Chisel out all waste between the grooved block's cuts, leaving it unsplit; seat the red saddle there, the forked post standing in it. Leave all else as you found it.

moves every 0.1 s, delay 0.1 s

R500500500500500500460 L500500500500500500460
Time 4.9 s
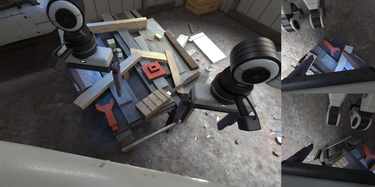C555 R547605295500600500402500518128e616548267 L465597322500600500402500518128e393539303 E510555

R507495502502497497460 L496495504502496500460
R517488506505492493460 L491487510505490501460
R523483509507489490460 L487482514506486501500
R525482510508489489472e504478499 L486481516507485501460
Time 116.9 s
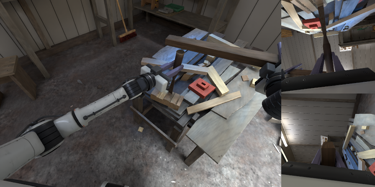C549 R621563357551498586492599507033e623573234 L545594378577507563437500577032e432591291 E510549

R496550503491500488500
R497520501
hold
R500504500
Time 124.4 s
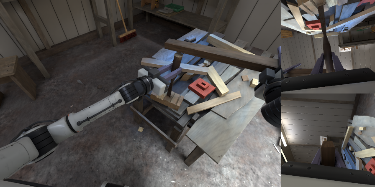C549 R618564352551499586493600505034e623574231 L542594372576509564436500577032e427593288 E510549

R516435489513499523500
R480562511490500484500
R471646520476501459500
R482670510472500449500e480541483
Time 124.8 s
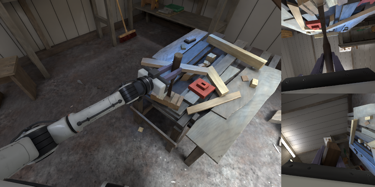C548 R620548351551501586475596514031e626567233 L542593372576509564436500577032e428593288 E510549

R494584500486499474500
R497449498508499516500
R496424500511499522500
R492504501498499499500
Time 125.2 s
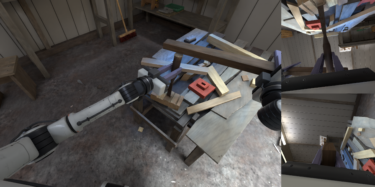C549 R617560352551498586491599507034e622575230 L542594372576509564436500577032e428593288 E510549

R495550503491500487500
R497533502
R500505500
hold
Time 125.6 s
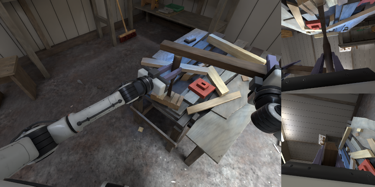C548 R615572352550500586500600500030e621577231 L542594373576509564436500577032e428593288 E510549

hold
R500501500499500498500
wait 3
R501464497505499509500e508486502 L499505500
R506423493512498522500e515475503
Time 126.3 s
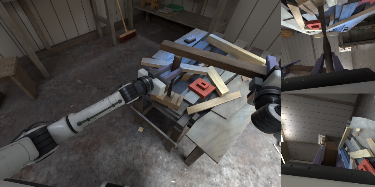C548 R615572352551500586500600500030e621577230 L542594372577509564436500577032e428593288 E510549

R522383485520499537500e520463503 L499504500
R535372480524499544500e517461506
R513451491510500518500e506486502
R478569512488500481500e490523499
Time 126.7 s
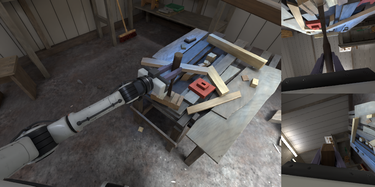C549 R622536348549499587466592520035e628563231 L542593372576509564436501577032e428593288 E510549

R471647520475501458500e481543491
R483668510472501450500e479543486
R494582500487499475500
R496447499509499516500
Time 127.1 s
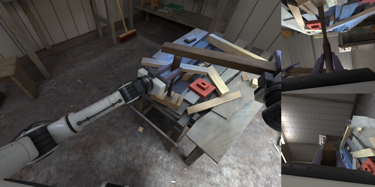C549 R617575351550500587504600498031e622575228 L541594373576509564436501577032e427593288 E510549

R511361494522500541500e517466514
R530347482524499548500e522454511
R524406484516499531500e514470504
R490524504496499494500
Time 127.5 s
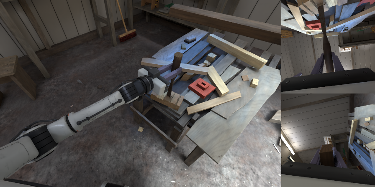C549 R623534347549499587463590522038e628564231 L542593372576509564436500577032e427592288 E510549

R471621519480501465500
R477665515473501452500e480544487
R491629503479500461500
R498500499500499500500
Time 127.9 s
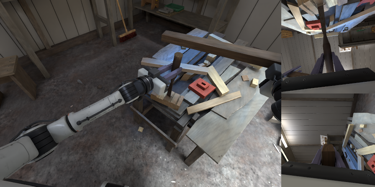C549 R617569351550500587497600501031e623574229 L542593372576509564436501577032e427592288 E510549

R497420499511499525500
R494463501504499509500e504491507
R494536502494499490500
R497544502493500489500
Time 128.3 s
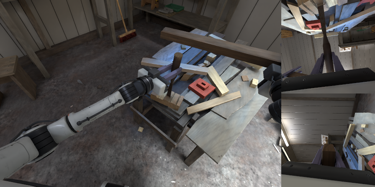C548 R616561351549499587492600505030e624573230 L542593373576509564436501577032e428593288 E510549

hold
hold
R500503500
R500487500501501503500
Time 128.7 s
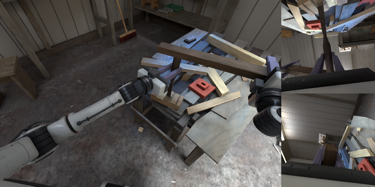C549 R615572351548500587500600500030e622576229 L542593373576509564436501577032e427593288 E510549

R501442500509501517500
R501397500517502532500e502484528
R499382499519502539500e496483546
R498397499517501535500e489483553
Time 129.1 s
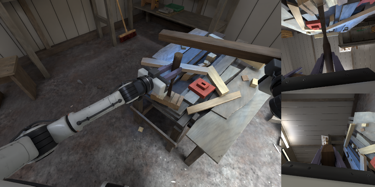C549 R615550351550499586481597512036e623572234 L542593372576509564436500577032e427593288 E510549

R499437499511500523500
R500489499503500507500
R501559501492500484500
R501610501483500467500e510521447
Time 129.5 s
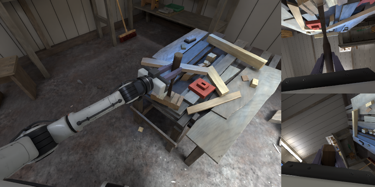C549 R615521351551502586451583527032e620567249 L542593372576509564436501577032e428593288 E510549

R500639501477500459500e503522452
R500646500476500457500e491526471
R499596499485500475500
R499475499504500509500
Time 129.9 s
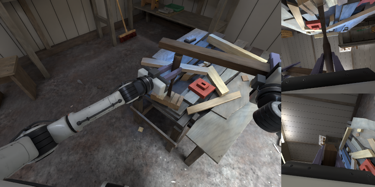C549 R615577351552499586507600497033e621577230 L542593373576509564436500577032e427593288 E510549

R500381500517500534500e511476519
R499356500522500541500e507472537
R499362500523500542500
R499400499517499532500
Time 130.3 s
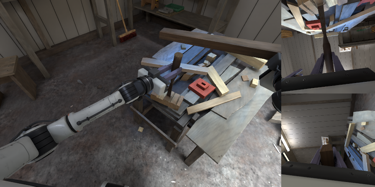C549 R615545351552500585475596515038e622572237 L542593372576509564436500577032e427593288 E510549

R498455499508498516500
R501526501497500495500
R502589502487501475500
R501628501480500463500e509522445
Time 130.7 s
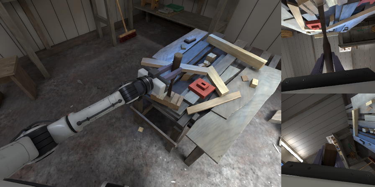C548 R615524351551502586453585526030e620568248 L542594373576509564436500577032e428593288 E510549

R500642500477500458500e500522458
R499641500477500459500e487527479
R498549499492500488500e494510494
R499429499510500521500e509484508
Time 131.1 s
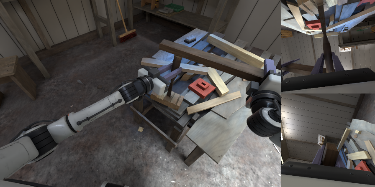C549 R615582351552498586510599496037e619579230 L542593373576509564436501577032e427592288 E510549

R500361500520500538500e512472526
R499359500521499541500e502475545
R499371499521499538500e490477558
R498421499513499525500e489484542
